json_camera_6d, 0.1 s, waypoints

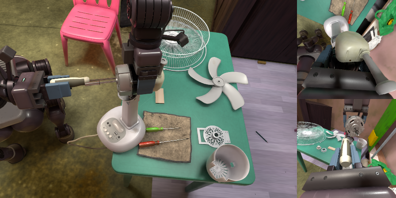R -211 -33 489, 96 -12 24, 27 55 -79, 25. L -19 -53 489, -12 69 72, 26 72 -65, 74. Camera 1447, 10 -51 -86
{"right": {"position": [-0.211, -0.033, 0.489], "rotation": [0.033, -0.829, -0.558, 0.270, 0.545, -0.793], "gripper": 0.025}, "left": {"position": [-0.019, -0.053, 0.489], "rotation": [0.957, -0.113, 0.266, 0.264, 0.717, -0.646], "gripper": 0.074}}

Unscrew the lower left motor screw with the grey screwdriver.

{"right": {"position": [-0.213, -0.037, 0.492], "rotation": [0.201, -0.261, -0.944, 0.184, 0.957, -0.226], "gripper": 0.000}, "left": {"position": [-0.021, -0.054, 0.487], "rotation": [0.954, -0.100, 0.281, 0.265, 0.719, -0.643], "gripper": 0.065}}
